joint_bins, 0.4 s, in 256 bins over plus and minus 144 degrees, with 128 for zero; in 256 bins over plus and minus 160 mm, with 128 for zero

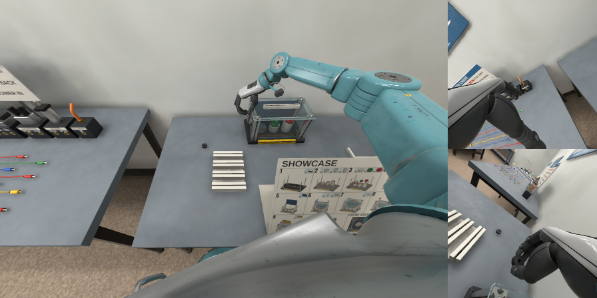R joints 86 46 -88 60 115 -57 -54, 603 -298 974, 1 0 -100, 53 85 1, 19, tips 16 30 124, 23 64 125, 6 63 125. L joints 67 70 -18 118 77 -105 34, 423 377 1213, 0 0 -100, -100 0 0, 96, tips 15 12 123, 21 -106 124, 4 -106 125. Torso joints 342. Base. Head -20 52. Camera 127 -26 1391, 58 -21 -79, -34 -94 0

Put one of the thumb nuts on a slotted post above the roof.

127 129 132 120 132 117 113 11 128 128 128 128 128 128 128 128 128 128 128 128 128 128 128 128 255 128 128 128 128 128 128 128 128 128 128 128 128 128 128 128
